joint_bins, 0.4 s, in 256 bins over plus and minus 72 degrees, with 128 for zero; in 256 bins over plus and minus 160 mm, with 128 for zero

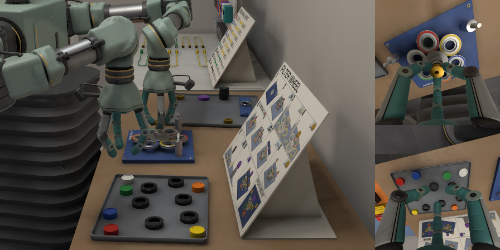R joints 89 64 -77 119 -129 125 130, 412 -329 133, 0 0 -100, 50 87 0, 37, tips 0 -27 146, 23 13 147, -23 13 147. L joints 97 16 -98 111 -116 98 -6, 412 7 78, 0 -1 -100, 34 -94 1, 23, tips 0 19 146, 17 -11 146, -17 -10 146. Torso joints 337. Base. Camera 753 -1381 573, -17 93 -33, 98 19 1

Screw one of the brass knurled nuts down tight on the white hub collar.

128 128 128 128 128 128 128 67 128 128 128 128 128 128 128 128 128 134 127 120 128 137 118 47 15 128 128 128 128 128 128 128 128 128 128 128 128 128
